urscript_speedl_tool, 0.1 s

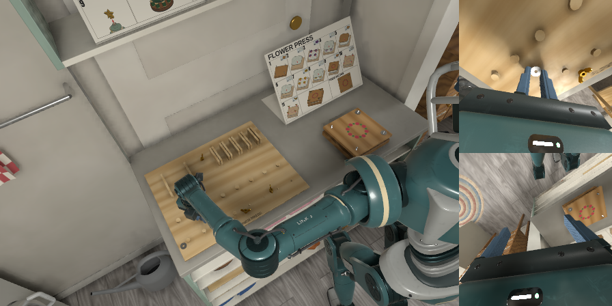R 642 659 696, 0 100 0, -99 0 -16, 110. L -213 950 463, 0 100 1, 92 0 -40, 20. Base. Camera 980, -10 79 61, 99 12 0

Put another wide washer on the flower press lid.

speedl(in_tool([0.000, 0.000, 0.000, 0.00, 0.00, 0.00]), a=5) # right
rq_move(0) # right
speedl(in_tool([0.172, 0.169, -0.035, 0.00, 0.00, 0.00]), a=5) # left
rq_move(218) # left
set_base([0.000, 0.000, 0.00])
